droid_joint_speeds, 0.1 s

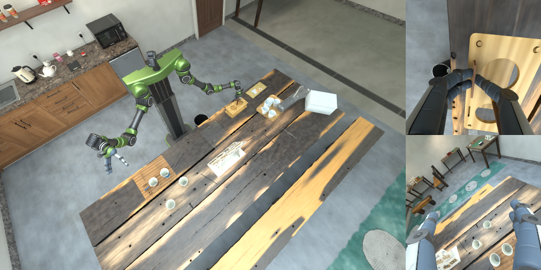R joints 58 72 87 78 -95 107, 578 -656 826, 84 -20 -51, -42 -83 -37, 126, tips 0 -75 146, 12 74 147, -12 74 147. L joints 70 33 54 35 -76 105, 336 764 121, -6 0 -100, 100 0 -6, 0, tips 0 7 145, 12 -8 145, -12 -8 145. Torso joints 731. Base. Camera 1205 -378 1850, -39 25 -89, 63 77 -6

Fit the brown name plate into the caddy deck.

[0.00, 0.00, 0.00, 0.00, 0.00, 0.00, 0.00, 0.000, 0.000, 0.000, 0.000, 0.000, 0.000, 0.000, 0.000, 0.000, 0.00, 0.00, -0.05, 0.01, 0.03, -0.03, 1.00, 0.000, 0.000, 0.000, 0.000, 0.000, 0.000, 0.000, 0.000, 0.000, 0.000, 0.000, 0.000, 0.00]
